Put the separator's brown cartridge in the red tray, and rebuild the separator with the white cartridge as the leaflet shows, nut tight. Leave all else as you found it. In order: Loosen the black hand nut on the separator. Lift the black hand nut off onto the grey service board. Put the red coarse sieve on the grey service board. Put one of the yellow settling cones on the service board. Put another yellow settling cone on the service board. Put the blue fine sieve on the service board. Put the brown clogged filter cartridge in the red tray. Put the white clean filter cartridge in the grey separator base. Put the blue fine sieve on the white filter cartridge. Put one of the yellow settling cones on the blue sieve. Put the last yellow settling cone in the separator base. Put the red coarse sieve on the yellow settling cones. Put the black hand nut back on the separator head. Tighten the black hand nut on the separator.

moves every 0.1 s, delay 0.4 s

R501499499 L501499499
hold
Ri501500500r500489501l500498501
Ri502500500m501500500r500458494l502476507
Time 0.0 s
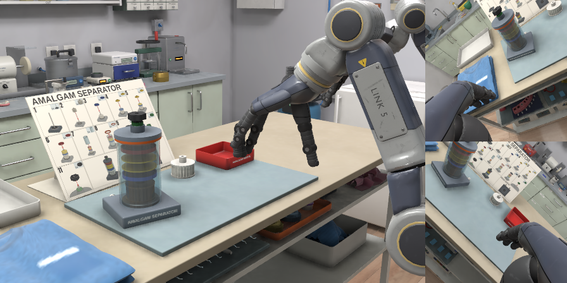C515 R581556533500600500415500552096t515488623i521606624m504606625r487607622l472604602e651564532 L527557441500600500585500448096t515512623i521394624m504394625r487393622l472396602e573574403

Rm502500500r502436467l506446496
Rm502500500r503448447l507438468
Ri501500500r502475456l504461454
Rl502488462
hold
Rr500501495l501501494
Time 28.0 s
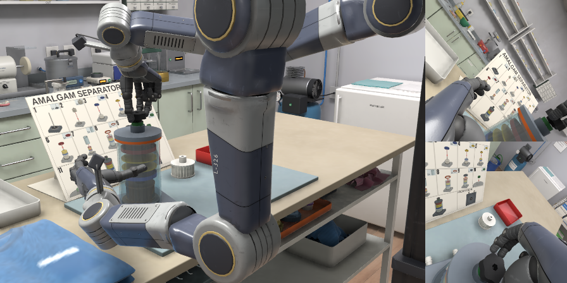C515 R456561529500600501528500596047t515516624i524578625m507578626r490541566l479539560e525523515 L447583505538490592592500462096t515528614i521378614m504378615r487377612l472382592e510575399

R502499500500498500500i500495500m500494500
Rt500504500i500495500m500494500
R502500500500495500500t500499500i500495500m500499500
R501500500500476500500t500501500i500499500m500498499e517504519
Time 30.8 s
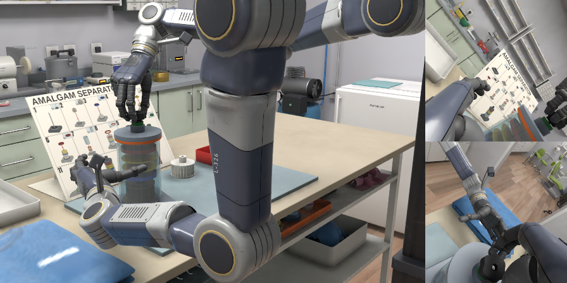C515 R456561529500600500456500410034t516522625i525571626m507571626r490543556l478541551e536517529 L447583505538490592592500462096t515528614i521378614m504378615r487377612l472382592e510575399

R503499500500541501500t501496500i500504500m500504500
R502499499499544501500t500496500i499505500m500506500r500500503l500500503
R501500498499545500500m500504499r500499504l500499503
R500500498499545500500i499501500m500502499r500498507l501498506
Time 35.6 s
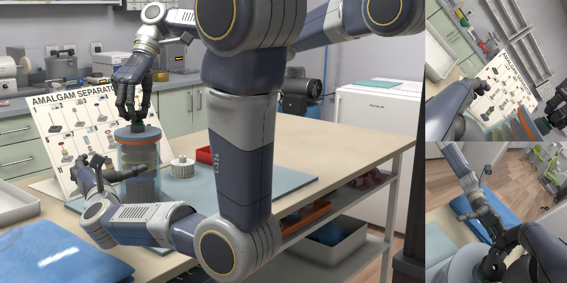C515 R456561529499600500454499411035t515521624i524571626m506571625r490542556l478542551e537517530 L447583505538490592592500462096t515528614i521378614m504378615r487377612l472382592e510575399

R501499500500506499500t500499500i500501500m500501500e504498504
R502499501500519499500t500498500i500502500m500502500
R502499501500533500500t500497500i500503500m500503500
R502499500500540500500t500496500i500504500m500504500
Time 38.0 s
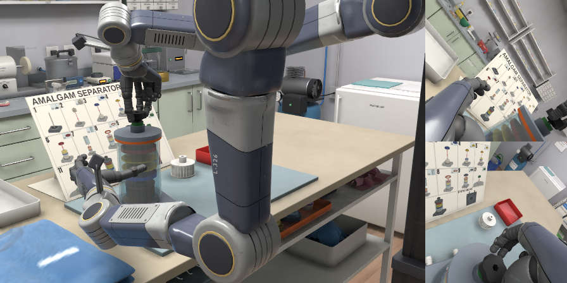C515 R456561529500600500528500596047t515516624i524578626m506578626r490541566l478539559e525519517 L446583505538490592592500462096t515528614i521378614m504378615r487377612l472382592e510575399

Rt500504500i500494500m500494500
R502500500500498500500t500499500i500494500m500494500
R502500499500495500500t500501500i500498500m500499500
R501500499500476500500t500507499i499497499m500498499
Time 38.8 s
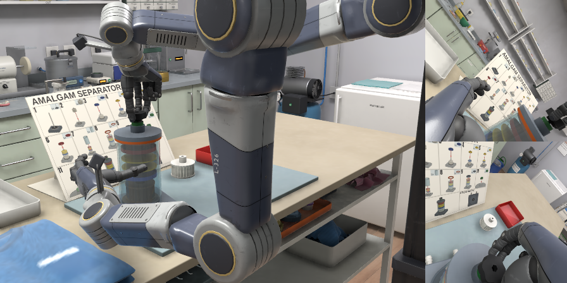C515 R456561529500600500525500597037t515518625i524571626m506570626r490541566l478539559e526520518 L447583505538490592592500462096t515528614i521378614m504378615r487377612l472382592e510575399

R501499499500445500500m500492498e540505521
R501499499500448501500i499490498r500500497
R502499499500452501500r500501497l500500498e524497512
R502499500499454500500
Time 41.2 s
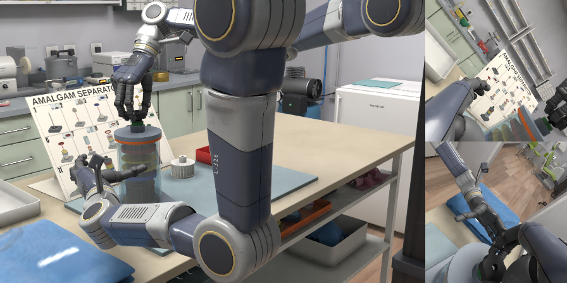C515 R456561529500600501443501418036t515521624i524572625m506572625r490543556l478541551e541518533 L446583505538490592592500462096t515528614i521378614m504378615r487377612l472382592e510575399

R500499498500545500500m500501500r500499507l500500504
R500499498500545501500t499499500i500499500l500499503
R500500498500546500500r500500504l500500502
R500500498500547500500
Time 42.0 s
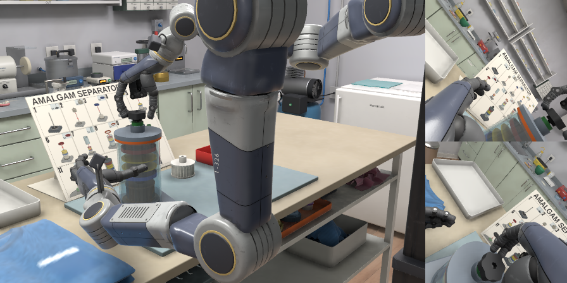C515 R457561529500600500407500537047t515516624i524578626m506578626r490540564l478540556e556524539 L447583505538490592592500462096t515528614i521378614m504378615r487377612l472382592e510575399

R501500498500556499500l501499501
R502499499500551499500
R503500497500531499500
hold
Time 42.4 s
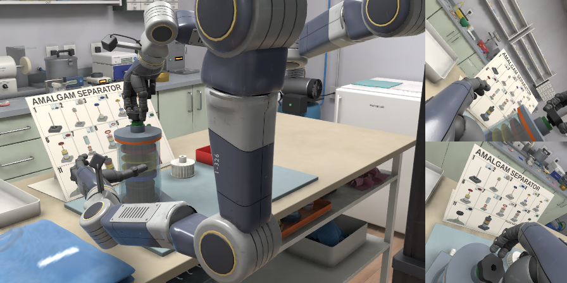C515 R456560530499600500461500592047t515515624i524578626m506578626r490540566l478540558e541522531 L447583505538490592592500462096t515528614i521378614m504378615r487377612l472382592e510575399

hold
hold
hold
Rt500505500i500494500m500494500
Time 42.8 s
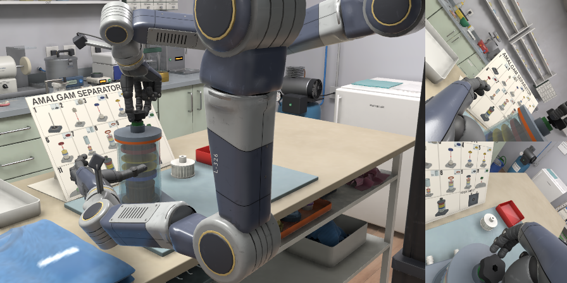C515 R456560529499600500525500597047t515515624i524578626m506578626r490540566l479539559e526519518 L446583505538490592592500462096t515528614i521378614m504378615r487377612l472382592e510575399

R500499500500499500500
R501499500500498500500t500505500i500494500m500494500
R502499500500498500500t500504500i500494500m500494500
R502500500500498500500t500499500i500498500m500494500
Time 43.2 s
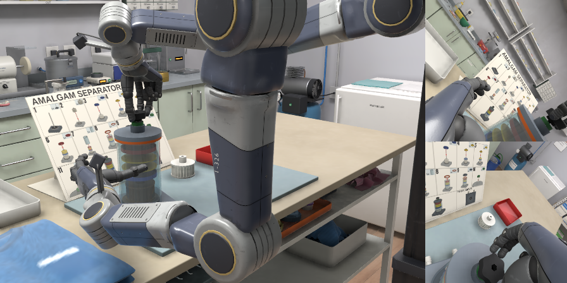C515 R456560529500600500528500596047t515515624i524578626m506578626r490540566l479539559e525519517 L447583505538490592592500462096t515528614i521378614m504378615r487377612l472382592e510575399

R502500499500495500500t500502499i499498499m500498499
R501500499500476500500t500509498i499496498m500497498r500500499l500501499e517503519
R501499499500456500500t501516497i499493498m500495497r500500497l500500497
R502499500500446500500t500512498i499494499m500495498l501500497
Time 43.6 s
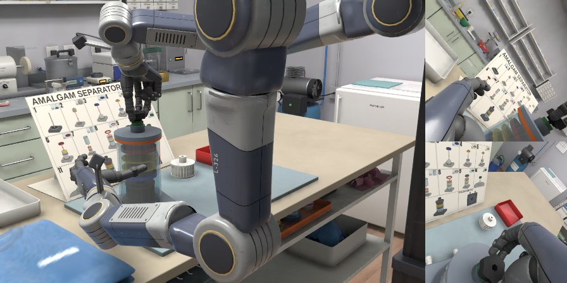C515 R456560529500600500526500596037t515519624i524572626m506572626r490540566l479539559e526519518 L447583505538490592592500462096t515528614i521378614m504378615r487377612l472382592e510575399

R502499500500445500500r500500497l501500497e545505533
R502499499499445500500t500512498i499493499r500500497l501501497
R502499499499445500500t499513497i499492498m500494498
R502499499499448501500t499514497i499491498m500493498r499500497l500500498e533504515
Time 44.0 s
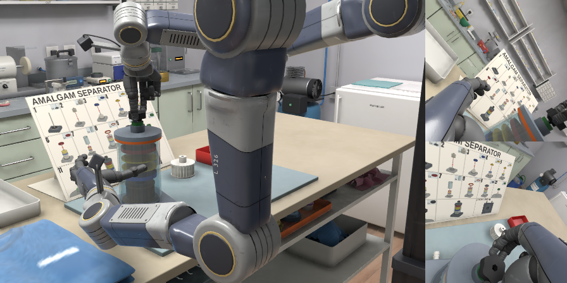C515 R456560529500600500491500600035t515520624i524571625m506570625r491540565l479539558e533520525 L447583505538490592592500462096t515528614i521378614m504378615r487377612l472382592e510575399

R502499499500452501500i499490498m500492498r499500497l500500498e524496512
R502499500500455501500l500500498
R502499500499457500500r500501498l500501498
R501499500499457500500
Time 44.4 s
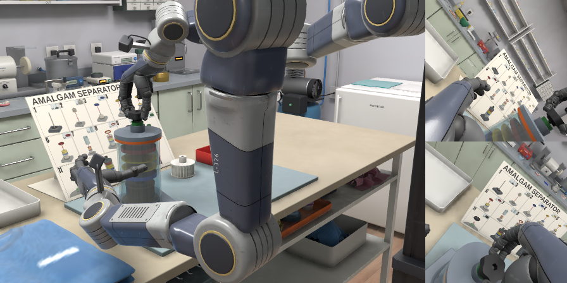C515 R456560529501600500420501560035t516522624i524572625m506571625r491540561l479540554e551523537 L447583505538490592592500462096t515528614i521378614m504378615r487377612l472382592e510575399

R501499500499456500500
R502499500499455500500r500501499l500501499
R502499500500455499500e466487487
R502499500500458499500
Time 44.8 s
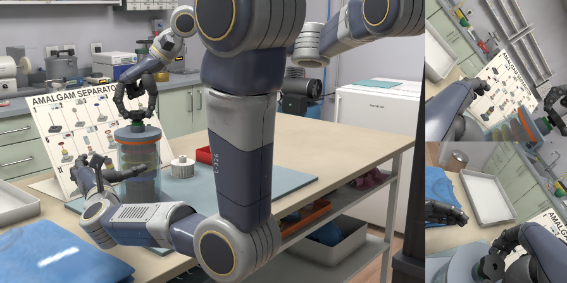C515 R456560529500600501400500503034t516522624i524572625m506571625r490540558l479540552e559523540 L447583505538490592592500462096t515528614i521378614m504378615r487377612l472382592e510575399

R502499500500461499500r500501499
R502499500499473500500
hold
R503499500
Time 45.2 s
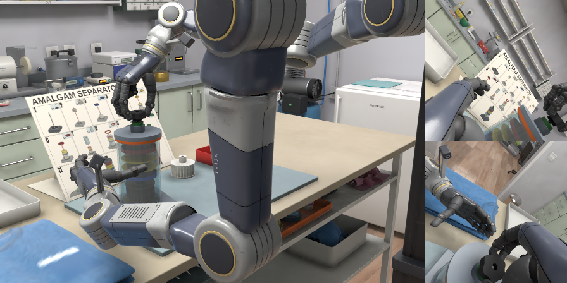C515 R456560529500600500419500441034t516522624i524572625m506571625r490541557l478541551e549521537 L447583505538490592592500462096t515528614i521378614m504378615r487377612l472382592e510575399

hold
Rt499511498i499492499m500493498r499501500
R502499500500501499500t500505499i499497499m500497499r500501500 L504499506
R502499500500504499500t500499500i500501500m500501500r500499500 L507498513
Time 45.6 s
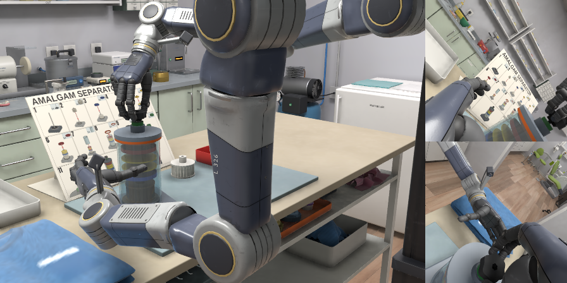C515 R456560529499600500455499411034t516522624i524571625m506571625r490542556l478541551e537515530 L447583505538490592592500462096t515528614i521378614m504378615r487377612l472382592e510575399

R502499500501517499500t500498500i500502500m500502500r500499500e519507511 L509498520
R502500500501532500500t500497500i500503500m500503500 L511498525
R503500500500540500500t501496500i500503500m500504500 L512497527
R503499499499543501500t500496500i500504500m500505500r500500503l500500502e535513515 L512498524
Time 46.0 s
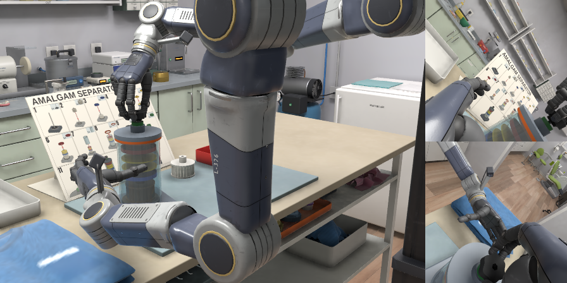C515 R456560529500600500455499411034t515522624i524572626m506571625r490543556l478541551e537515530 L447583505538490592592500462096t515528614i521378614m504378615r487377612l472382592e510575399

R501499498499544501500r500499504l500499503 L510497521
R501499497500544500500i499502500r500499507l501498506 L507498516
R500499497500543500500i499500500l500499504 L505498511
R500499498500543500500r500499504 L504500507
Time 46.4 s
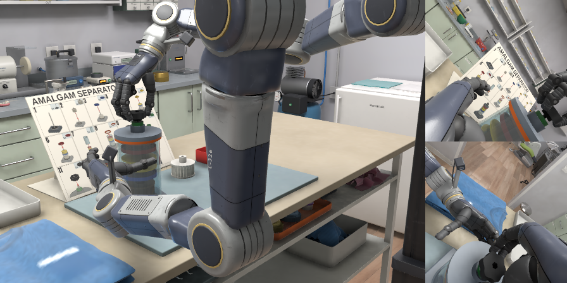C515 R456561529501600501428501430040t515519624i524575626m506574626r490542556l478541551e549521537 L450582515538489592592500462096t515528614i521378614m504378615r487377612l472382592e507574403

R500499499500544500500r500500502l500500502 L502499504
R500499499500546500500r500500502
R500499499500549500500r500500502
R500500498500553500500l500500501
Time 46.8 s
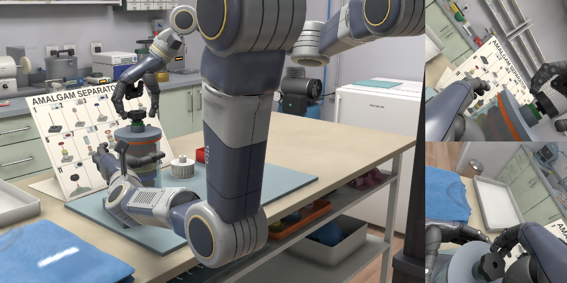C515 R457560529500600500400500496047t515516624i524578626m506578626r490541563l479540556e559522541 L454581524538490592592500462096t515528614i521378614m504378615r487377612l472382592e506574407

R500500499500555500500l500500501e455494476
R500499499501556499500
R501498499501556499500
R502500498500556499500l501500501e455490460
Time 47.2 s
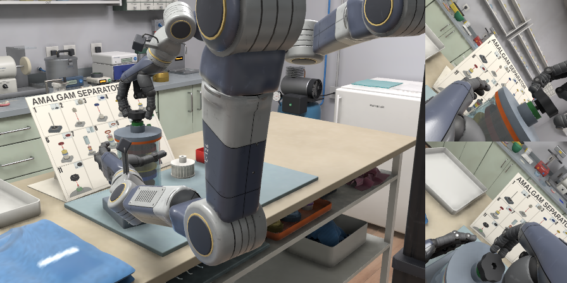C515 R456560529500600499420500560047t515516624i523578626m506578626r490540565l478540558e552521538 L455581525538490592592500462096t515528614i521378614m504378615r487377612l472382592e506574408

R502500498500542499500
R502499498500519499500
hold
hold
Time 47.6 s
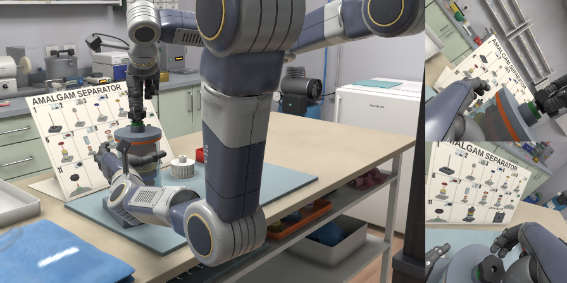C515 R456560530499600500491500600047t515516624i523578626m506578626r490540566l478540559e534519526 L455581525538490592592500462096t515528614i521378614m504378615r487377612l472382592e506574408

Ri500499500m501499500
Rt500505501i500495500m501494500
R501499499500499500500
Ri500494500m500494500
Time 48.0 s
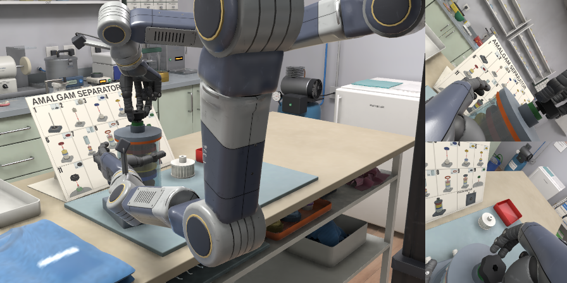C515 R456560529500600500528500596047t515516624i523578626m506578626r490540566l479540560e525517518 L455581525538490592592500462096t515528614i521378614m504378615r487377612l472382592e506574408

R502500499500498500500t500499500i500494500m500494500
R502500500i500494500m500494500
R501500500500495500500t500505499i500498499m500498499
R501500499500476500500t500513498i500497499m499497498r500500498l500500498
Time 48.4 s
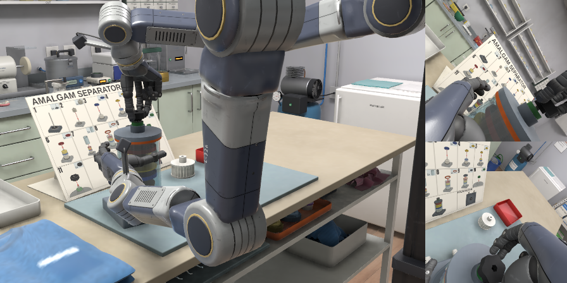C515 R456560529500600500527500596041t515518625i523574626m507574626r490540566l479540560e525517518 L455581525538490592592500462096t515528614i521378614m504378615r487377612l472382592e506574408

R501500499500455500500t501520496i499495498m499496497r500500497
R502499500500446500500i499493498m500493497l500500497e542507536
R502499500500445500500i499492498r500500497
R502499500499445500500t500517496r500500497l501501498e544503528
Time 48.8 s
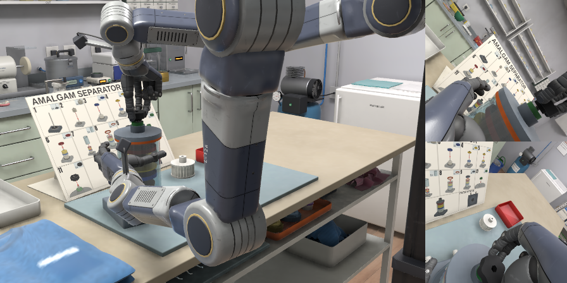C515 R456560529500600500523500597037t515517625i524570626m507569626r490540566l479540560e526517519 L455581525538490592592500462096t515528614i521378614m504378615r487377612l472382592e506574408

R501499500499445500500r500500497l501501498
R501499499500449501500t499516496r500500497l501501498e535500517
R502499499500453501500
R502499500499456500500t498516497r500501497l500500498e515499506
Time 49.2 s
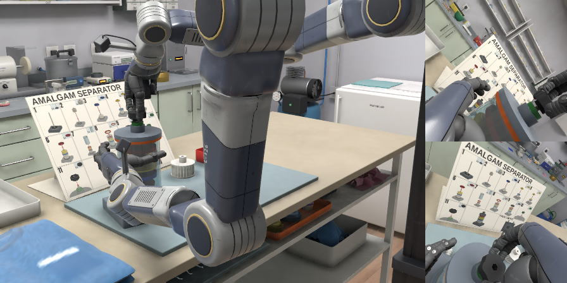C515 R456560529500600500452500587035t516521624i524571625m506571625r490540563l479540557e543520533 L455581525538490592592500462096t515528614i521378614m504378615r487377612l472382592e506574408

R501499500499457500500
R501499500499457501500t499515497i499490498m500491498l500500498
R501499500499457500500
R501499500500456500500r499501499l500501498
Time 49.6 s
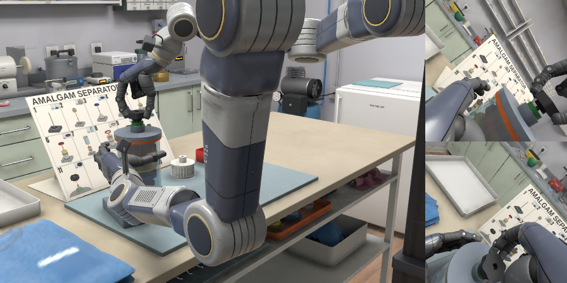C515 R456560529500600501404500529035t516522624i524572625m507571625r490540560l479541554e557521541 L455581525538490592592500462096t515528614i521378614m504378615r487377612l472382592e506574408

R501499500500456500500
R502499500499458500500
R502499500499460499500r500501499
R502499500500471499500
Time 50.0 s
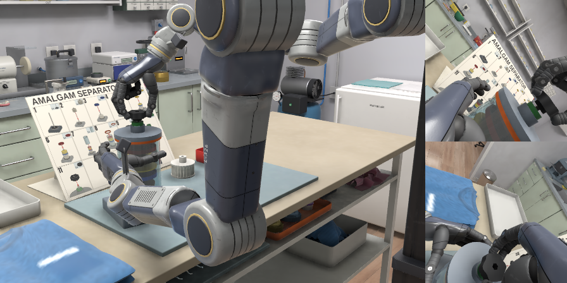C515 R456560529500600500406500465035t515522624i524572625m507572625r490541558l479541552e556522540 L455581525538490592592500462096t515528614i521378614m504378615r487377612l472382592e506574408

R502499499500487500500
hold
hold
Rt500514497 Lt500499500i500501501m500501501r500502501l500501501
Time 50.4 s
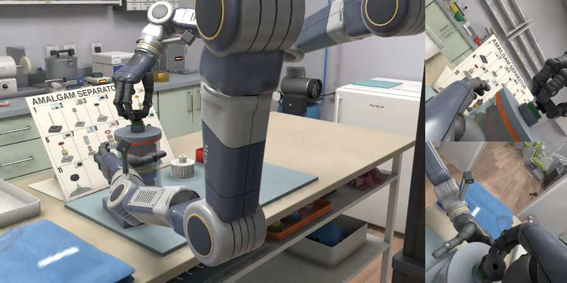C515 R456560529500600500445500417035t515522624i524572625m507572625r490542557l478542551e541517533 L455581525538490592592500462096t515528614i521378614m504378615r487377612l472382592e506574408

R502499499500502499500t500507499i499496499m500496499 Lt500495503i500506504m500505504r500506504l500505505
R502499499500506499500t501500500i500501500m499500500e506499504
R502500500500520500500t500498500i500502500m500502500 L501500500t500495503i500506504m500505504r500505504l500505504
R502500501501535500500t501498500i500503500m500503500 Li500505503m500505503r500505503l500505504
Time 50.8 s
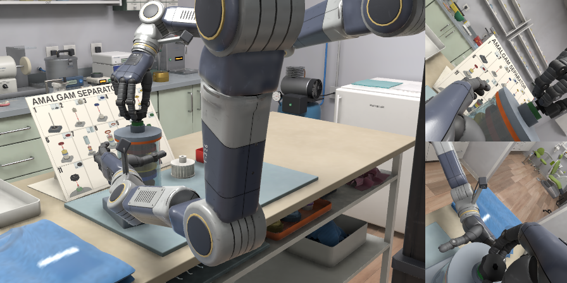C515 R456560529500600500455500411035t515522624i524571625m507572625r490542556l478542551e537515531 L455581525538490592592500462096t515528614i521378614m504378615r487377612l472382592e506574408

R502499500500542500500t500496500i500504500m500503500 L502499500i500505503m500506503r500505503l500504503
R502498499500544501500t500496500i500504500m500504500r500499502l500499502e534508515 Lt500499501i500505503m500506503r500506503l500505503
R501499498500544501500i499504500r500499504l500499503 Lt500497502i500504503m500505503r500505503l500506504
R501500497499544501500i499502500m500501500l501497504e517503506 Li500504503m500504503r500505503l500505503
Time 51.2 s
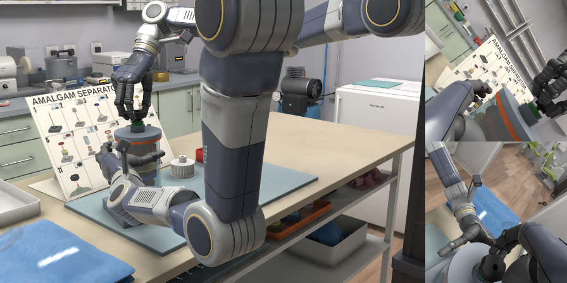C515 R456560529501600500443500418038t515520624i524573625m506573626r490542556l478542551e542516534 L455582525538490592592500462096t515524616i521384618m504382619r487383616l472388597e506574408

R500499497499543500500r500499506l501498505 Lt500496502i500506503m500504503r500504502
R500499498500543500500i500499500l500500504 Lt500495503i500507503m500505502r500505501l500502501
R500499499500545500500r500499505l500500503 Lt500495503i500506502m500506501r500505500
R500499499500547500500r500500502l500500502 Lt500495503i500504501m500506500r500506500
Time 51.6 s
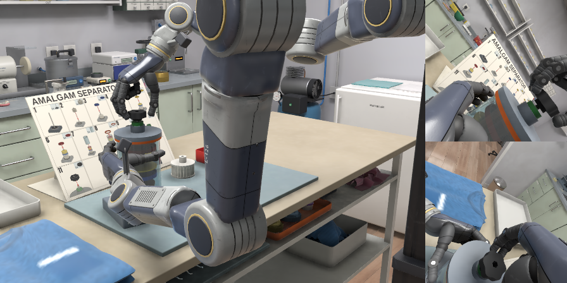C515 R457560530500600501405501469046t515517624i524578625m507578626r490541558l478541552e557521541 L455582525538490592592500462096t515521618i521390622m504389623r488389619l472394601e506574408

R500499499500550500500r500500502e467494487 Lt500494502i500501500r500506500
R500499499501554500500l500500502 Lt500494502m500499500r500502500
R500499499501556499500e454493474 Li500499500m500499500
R501499498500556499500 Lt500491502i500505501m500502500r500503501l500496497
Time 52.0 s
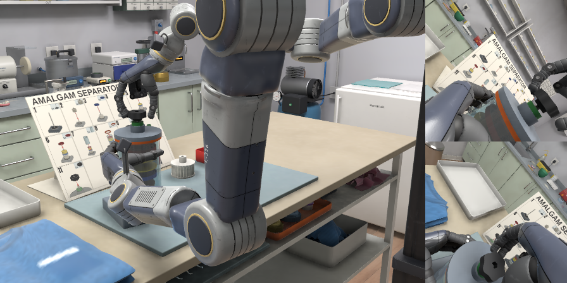C515 R457560529500600500406500533047t515516624i524578625m507578626r490540564l478540557e557520541 L455582525538490592592500462096t515516622i521396625m504395625r488396621l472397603e506574408

R501499498500556499500 Lt500478504i500512503m500507501r500504501l500496498
R502500498500554499500e458492460 Lt501465502i500519503m500511500r500506501
R503500498500535499500 Lt501460501i500521503m500512500r500507501
R502499498500513499500 Lt501461501l501503502
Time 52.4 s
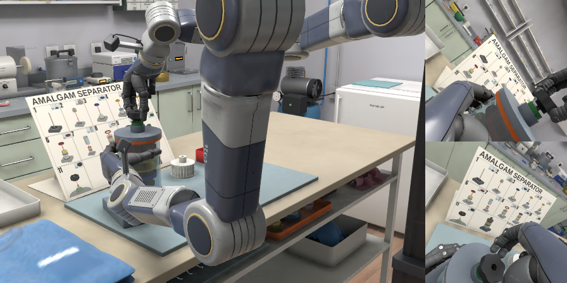C515 R456560529499600500457500590047t515516624i524578625m507578626r490540566l478539560e542518533 L455582525538490592592500462096t515510624i521396625m504396625r488398621l472398603e506574408

Lm500511501
R503500500 Li499520503
R502500500500500500500t500503500i500497500m500496500 Ll500501501
Rt500505500i500495500m500494500
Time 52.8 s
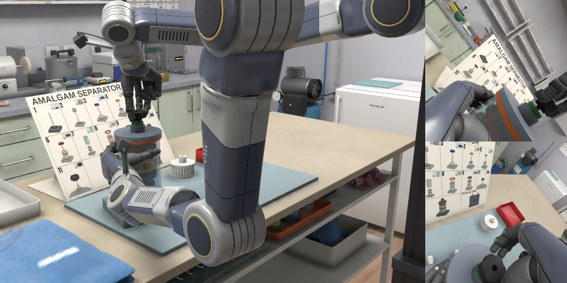C515 R456560529499600500523500597047t515516624i524578625m507578626r490540566l478539560e526515519 L455582525538490592592500462094t515507624i521398625m504398625r488398621l471393601e506574408

R501500499500499500500i500495500m500494500
R501500499500498500500t500505500i500495500m500494500
Rt500504500i500495500m500494500
R502499500500499500500t500502500i500499500m500498499
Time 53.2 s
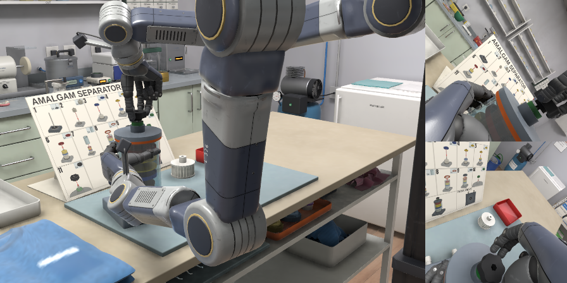C515 R457560529500600500528500596047t515516624i524578625m507578626r490540566l478539560e525515519 L455582525538490592592500462094t515507624i521398625m504397625r487398621l472396603e506574408

R501499500500496500500t501508498i500497499m500496498r500500499l501500498
R501500500500478500500t501515497i499495499m500494497r500500497
R501499500500457500500t501517496i499493498m500493497l501500497e532505532
R502499500500446500500i499492499m500492498r500500497l501500497
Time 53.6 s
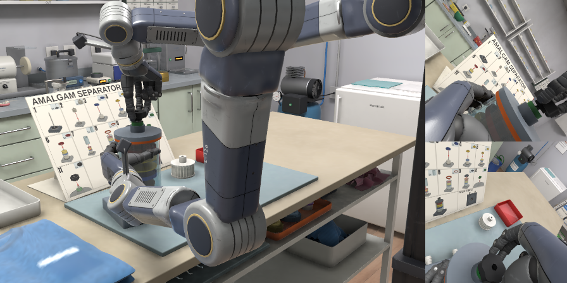C515 R456560529500600500527500596037t515520625i524572626m506571626r490540566l478539560e526516519 L455582525538490592592500462094t515507624i521398625m504397625r487398621l472397603e506574408

R502499500500444500500t500516497r500500497e544504533
R501499499499445500500r500500497l500500498
R501499499499445500500i499492498r500500497l500500498e542505522
R501499499499448501500e535501517 Lt499462501m500512500
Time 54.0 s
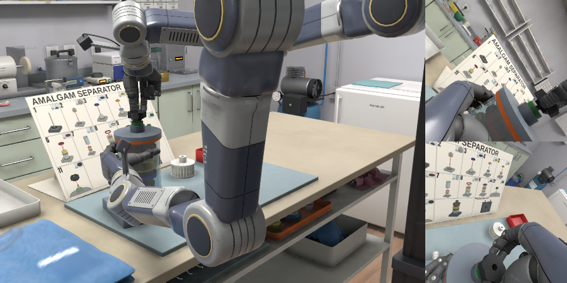C515 R456560529500600500494500600035t516521624i524572625m506570625r490540564l479539558e533517526 L455582525538490592592500462094t515507624i521398625m504397625r487398621l472397603e506574408

R502499499499453501500m500491497r500501497l500501498e526498512
R502499499499456501500
R501499499500457500500
R501499499500457500500t499514497i499490498r499501498l500501498
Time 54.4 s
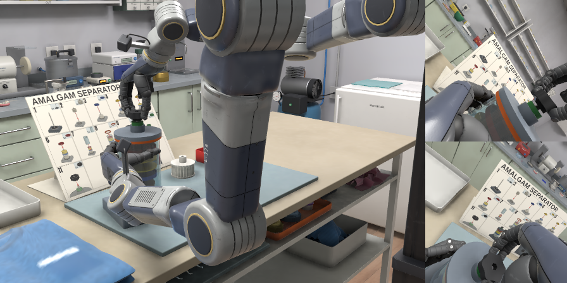C515 R456560529501600500422501562034t516522624i524572626m506571626r490540560l479539555e551519539 L455582525538490592592500462094t515507624i521398625m504397625r487398621l472397603e506574408

R502499499499456500500
R502499499499456500500e477498491
R502499499499456500500r500502499l500501499
R502499499499458499500
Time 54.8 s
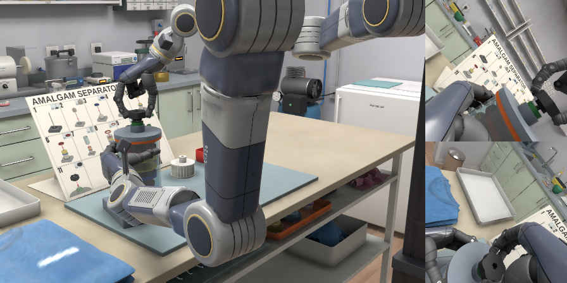C515 R456560529500600500400500507034t516523624i524573625m506571626r490541558l479540553e559519542 L455582525538490592592500462094t515507624i521398625m504398625r487398621l472397603e506574408

R502499499500459499500
R502499499499469500500
R503499499499485500500
R503499499
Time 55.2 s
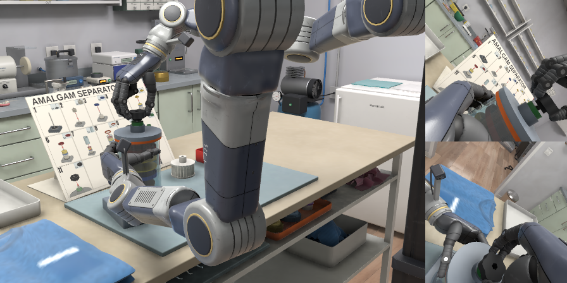C515 R456560529500600501417500445034t515523624i524573625m506571626r490542556l478541551e551519538 L455582525538490592592500462094t515507624i521398625m504397625r487398621l472397603e506574408

hold
hold
R503499499500502499500t501507499i499496500m500495499
R502500499500507499500t501500500i500500501m500499500
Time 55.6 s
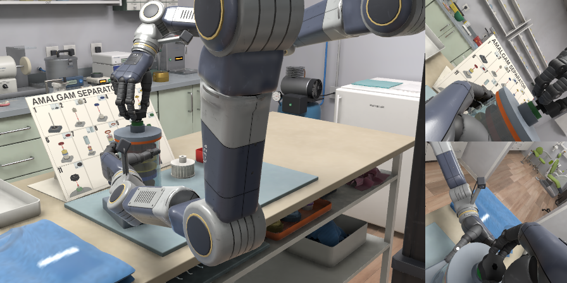C515 R456560529500600500454499411034t515522624i524572625m507571626r490543556l478542551e538514531 L455582525538489592592500462094t515507624i521398625m504397625r487398621l472397603e506574408

R502500500500521500500t500499500i500502500m500501500e523507515
R503500500501535500500t501498500i500503500m500503500
R503500499500542500500t501497500i500504499m500504500
R501499499499545500500t501494500i500505500m500505500r500499502l500499501
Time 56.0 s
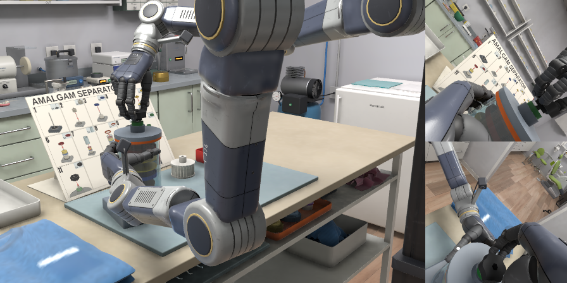C515 R456560529500600500455500411034t514522624i524572625m507571626r490543556l478542551e537514531 L455582525538490592592500462094t515507624i521398625m504397625r487398621l472397603e506574408

R500499499499545501500t500496500m500503499r500496504l501497503
R500499498500544501500i500502500r500499505l500499504
R501499498500543500500t500499500i500499500m500500499r500499503l501499503
R500499498500543500500r500501505l501499506
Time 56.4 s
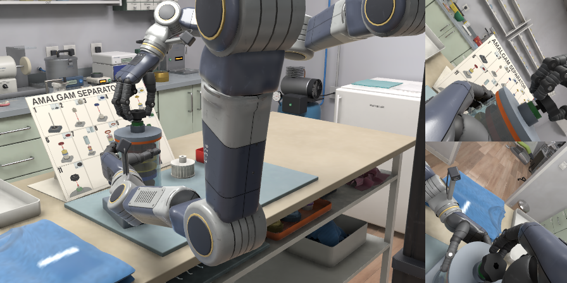C515 R457560529501600501421501439041t514520625i524576626m507576626r490543556l478542551e551519538 L455582525538490592592500462094t515507624i521398625m504397625r487398621l472397603e506574408

R500499499500544500500
R500499499500545500500
R500499499500548500500r500500502
R500500499500553500500e461497481
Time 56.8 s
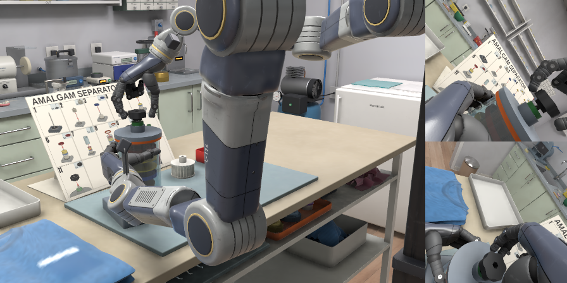C515 R457560529500600500400500493048t514516625i524579626m507579625r490541560l478540554e559519542 L455582525538490592592500462094t515507624i521398625m504397625r487398621l472397603e506574408

R500500499501556500500r500499501
R501500499501556499500r500499501e451494468
R501499498500556499500
R501499498500555499500
